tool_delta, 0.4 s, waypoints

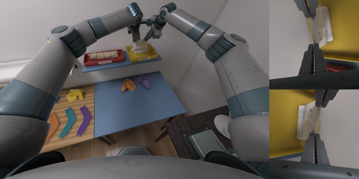R 94 321 773, -33 75 57, -20 -65 74, 4. L 2 318 751, 1 75 66, 19 65 -74, 3. Base. Head 0 52. Camera 802, 0 79 62, 100 0 0

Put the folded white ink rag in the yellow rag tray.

R500435502511500502496 L500566502489499498497 B500500500 E500500
